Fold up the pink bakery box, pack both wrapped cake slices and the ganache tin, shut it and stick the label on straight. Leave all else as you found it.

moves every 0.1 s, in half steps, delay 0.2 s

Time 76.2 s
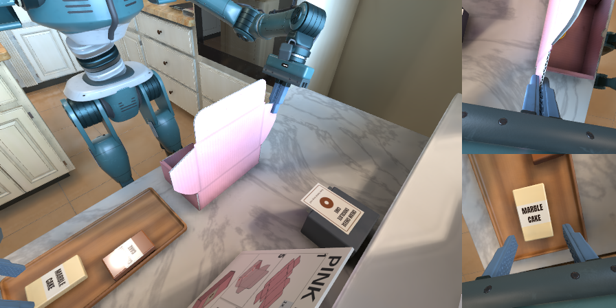C544 R407618282519597517566500425069e345556326 L525586378471591470429500570002e514555461

R507532507
R504518504
hold
hold
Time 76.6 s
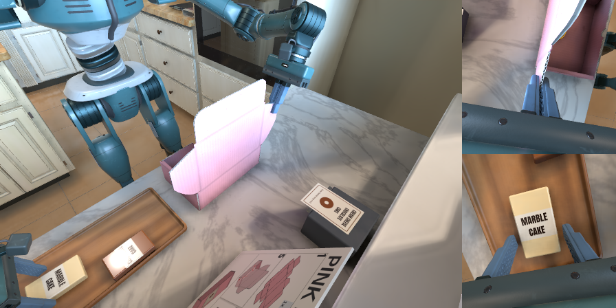C544 R409627285520597517565500424069e346560328 L525586378471591471429500570002e514555461

R500498500500500500497
hold
R500500500500500500497
hold
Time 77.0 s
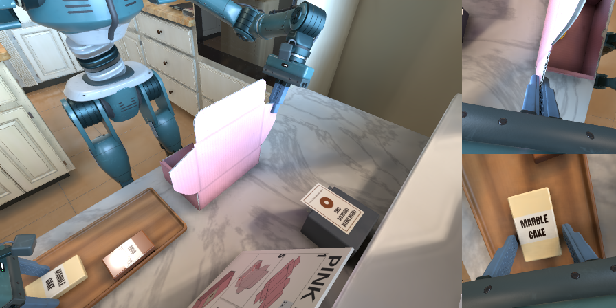C544 R410628285520597517565500424066e347560328 L525586378471591470429500570002e514555461

R498500498500500500497
hold
R500500500500500500497
hold
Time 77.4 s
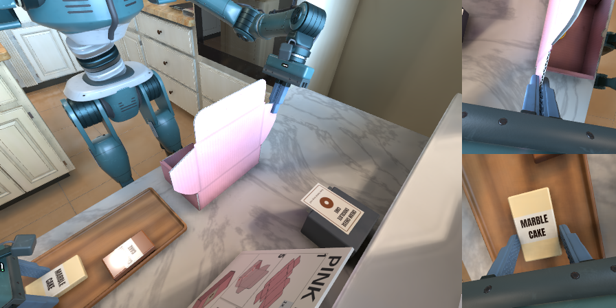C544 R410628285520597517565500424060e347560328 L525586378471591470429500570002e514555461

R500500500500500500497
R500500500
R500492500500500500497
R500456500
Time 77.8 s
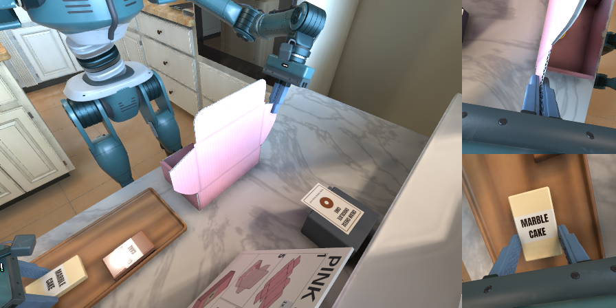C544 R410628285520597517565500424055e347560328 L525586378471591470429500570002e514555461

R500422500
R498436500
hold
R500498500
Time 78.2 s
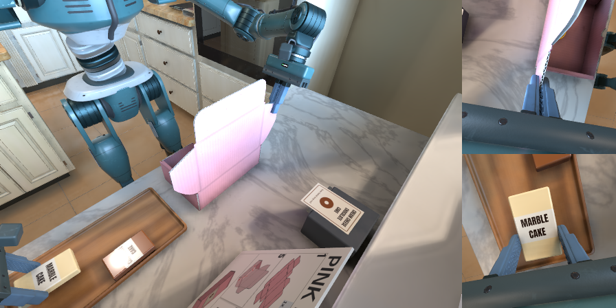C544 R410617285520597517565500424055e345558327 L525586378471591471429500570002e514555461

hold
hold
R515458529500528500500
R531424557500556500500
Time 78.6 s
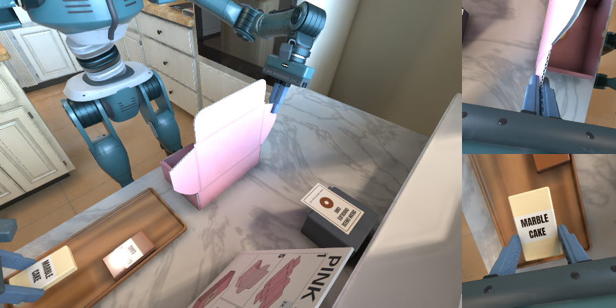C544 R409616285520597517565500424055e344556327 L525586377471591471429500570002e514555461

R552432584500570500500
R569468594502572500500
R579490599502570500500
R583498599502570500500
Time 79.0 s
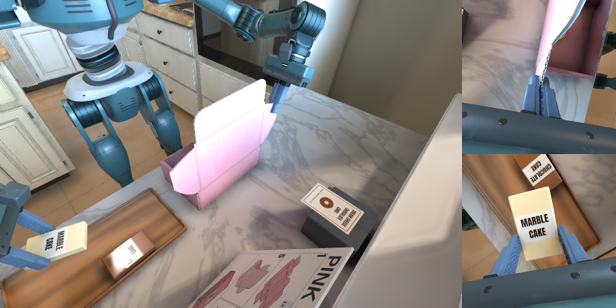C544 R417605297524597507532499405055e338554328 L525586378471591471429500570002e514555461

R583500601502572500500
R583498599502572498500
R585498597502572498500
R587498597502572500500
